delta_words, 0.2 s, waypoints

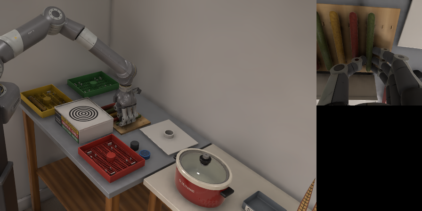R -71 1049 1597, 1 100 -1, 65 -1 -76, 12, tips 0 -19 175, 30 16 178, 0 16 178, -30 16 178. Base. Camera 1085, 5 51 86, 99 -10 0

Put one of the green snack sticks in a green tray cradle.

R up 15 near 1 tipaway 0 close 12t500507498i500496499m500497499r500496499 B500500500
